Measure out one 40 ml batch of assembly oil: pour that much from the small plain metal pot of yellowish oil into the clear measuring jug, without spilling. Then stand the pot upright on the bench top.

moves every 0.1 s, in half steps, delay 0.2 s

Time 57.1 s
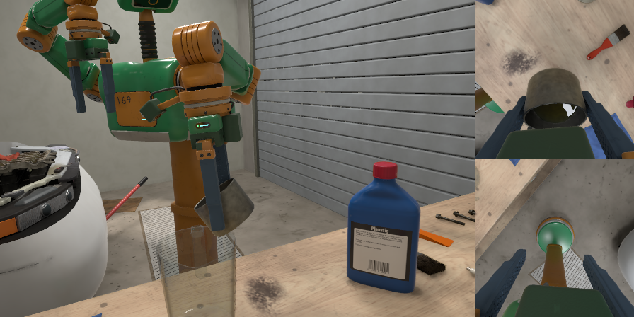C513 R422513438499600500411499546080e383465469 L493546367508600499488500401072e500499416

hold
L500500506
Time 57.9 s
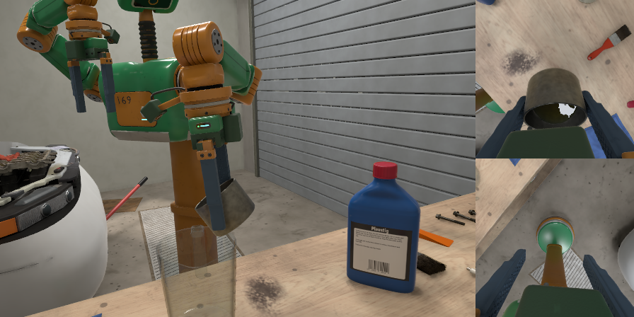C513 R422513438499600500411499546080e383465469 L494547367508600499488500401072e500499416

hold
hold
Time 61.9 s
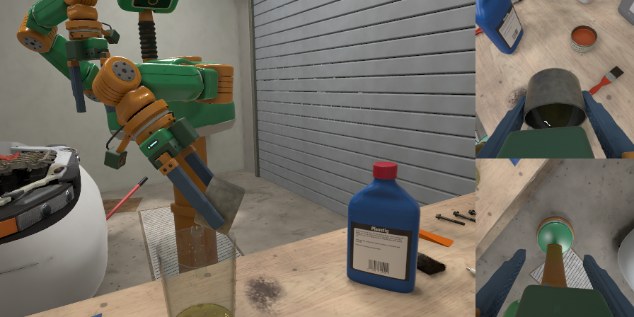C513 R422513438499600500411499546080e383465469 L494546367558581493488499401072e489499413

hold
hold
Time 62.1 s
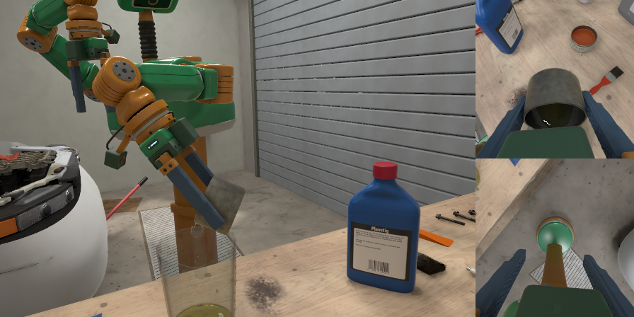C513 R422513438499600500411499546080e383465469 L494546367558581493488500401072e489499413

hold
hold
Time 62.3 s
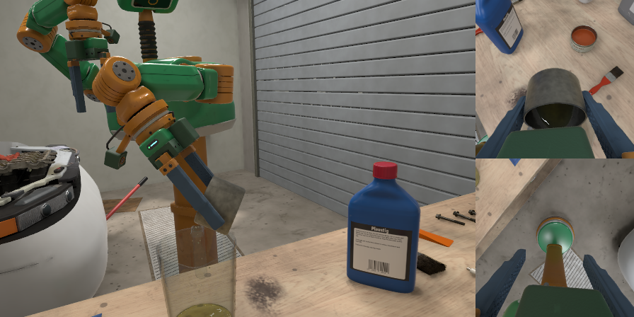C513 R422513438499600500411499546080e383465469 L494546367558581493488500401072e489499413

hold
hold
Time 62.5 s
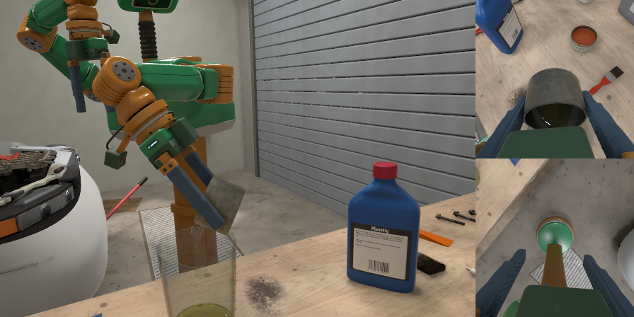C513 R422513438499600500411499546080e383465469 L494546367558581493488500401072e489499413

hold
hold
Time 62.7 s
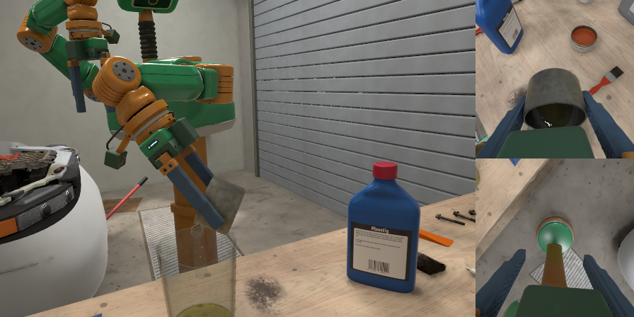C513 R422513438499600500411499546080e383465469 L494546367558581493488500401072e489499413

hold
hold
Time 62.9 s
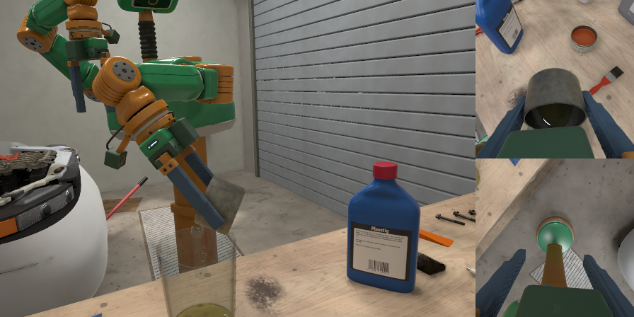C513 R422513438499600500411499546080e383465469 L494546367558581493488500401072e489499413

hold
hold
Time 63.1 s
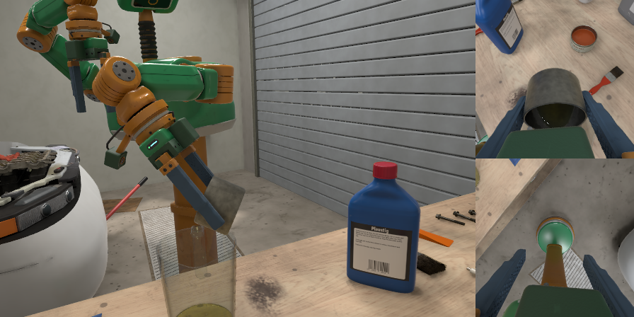C513 R422513438499600500411499546080e383465469 L494546367558581493488500401072e489499413

hold
hold
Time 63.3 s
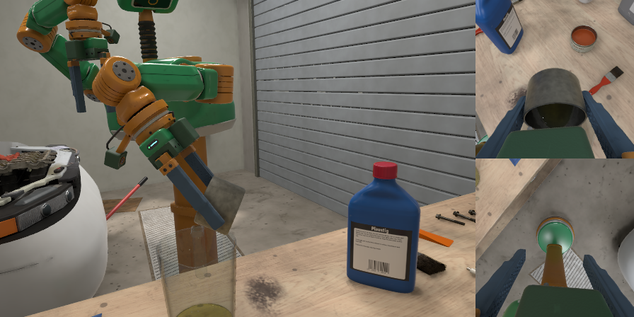C513 R422513438499600500411499546080e383465469 L494546367558581493488500401072e489499413

hold
hold
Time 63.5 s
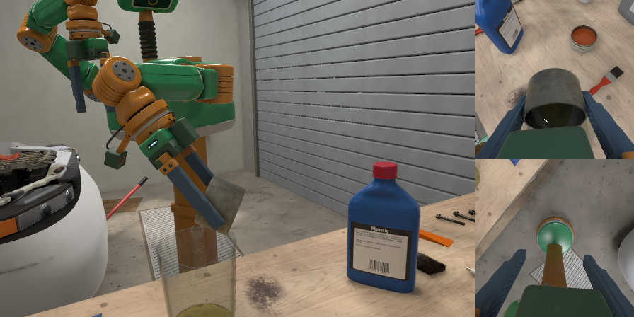C513 R422513438499600500411499546080e383465469 L494546367558581493488500401071e489499413

hold
hold
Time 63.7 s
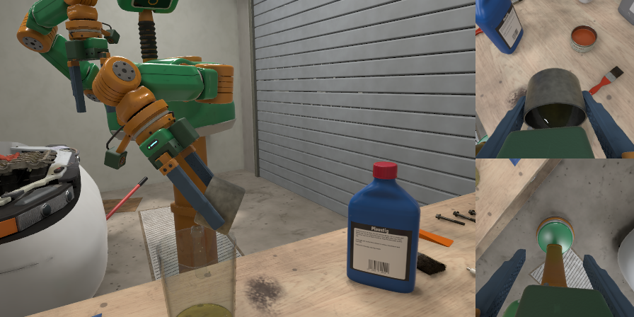C513 R422513438499600500411499546080e383465469 L494546367558581493488500401071e489499413

hold
hold
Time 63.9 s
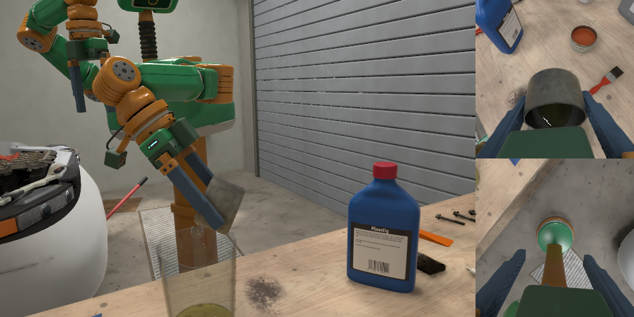C513 R422513438499600500411499546080e383465469 L494546367558581493488500401071e489499413

hold
hold
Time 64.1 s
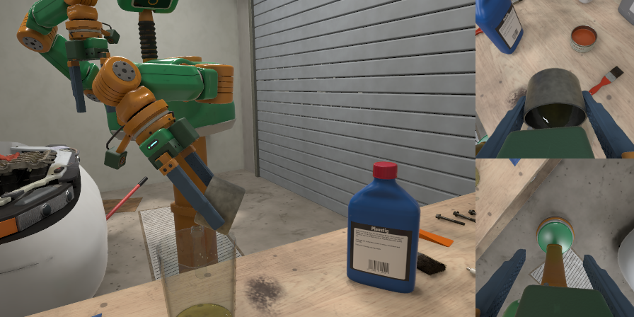C513 R422513438499600500411499546080e383465469 L494546367558581493488500401071e489499413

hold
hold
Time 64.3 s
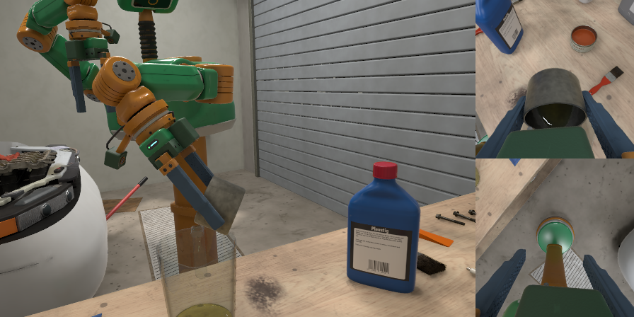C513 R422513438499600500411499546080e383465469 L494546367558581493488500401071e489499413

hold
hold
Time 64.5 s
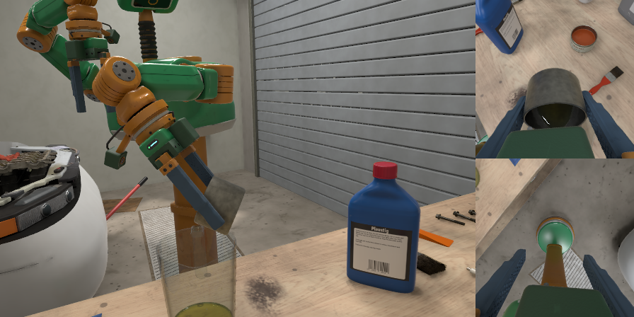C513 R422513438499600500411499546080e383465469 L494546367558581493488500401071e489499413

hold
hold
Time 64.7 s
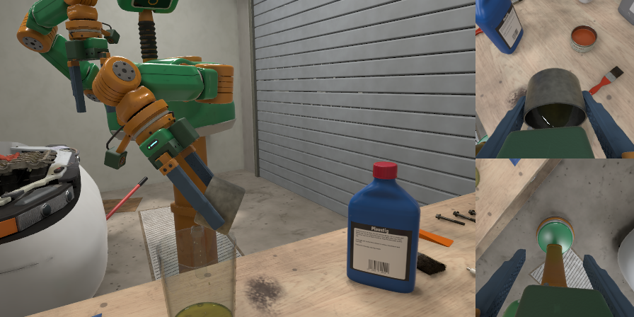C513 R422513438499600500411499546080e383465469 L494546367558581493488499401071e489499413

hold
hold
